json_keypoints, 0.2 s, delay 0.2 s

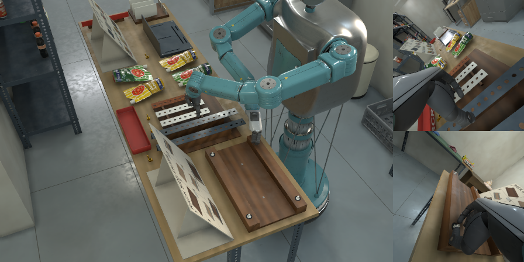R 349 176 890, 3 8 -100, 40 91 9, 5, tips 18 33 107, 18 62 108, 6 44 74. L 539 -36 968, 0 11 -99, -1 99 11, 30, tips 16 -3 124, 20 -47 114, 5 -47 95. Base. Camera 997 1253 2178, -24 -67 -70, -93 37 -3
{"right": {"points": [344.8, 165.9, 1009.7, 343.7, 164.4, 889.1, 353.5, 186.9, 891.2], "thumb": [17.8, 33.0, 106.6], "index": [18.3, 61.5, 108.2], "middle": [6.4, 43.7, 74.2]}, "left": {"points": [538.4, -48.9, 1087.2, 538.4, -11.5, 970.5, 539.0, -60.9, 965.3], "thumb": [15.9, -2.5, 123.9], "index": [20.4, -47.0, 113.8], "middle": [5.5, -47.4, 94.8]}, "base": [0.0, 0.0, 0.000]}

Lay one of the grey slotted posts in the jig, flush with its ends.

{"right": {"points": [344.8, 165.9, 1010.7, 343.7, 164.3, 890.1, 353.5, 187.0, 892.2], "thumb": [17.7, 32.4, 105.9], "index": [18.8, 61.5, 108.1], "middle": [6.4, 43.9, 73.5]}, "left": {"points": [538.3, -48.9, 1086.7, 538.3, -7.6, 970.4, 539.1, -64.9, 964.4], "thumb": [15.3, 2.6, 124.2], "index": [20.4, -52.5, 119.6], "middle": [4.4, -48.5, 103.2]}}
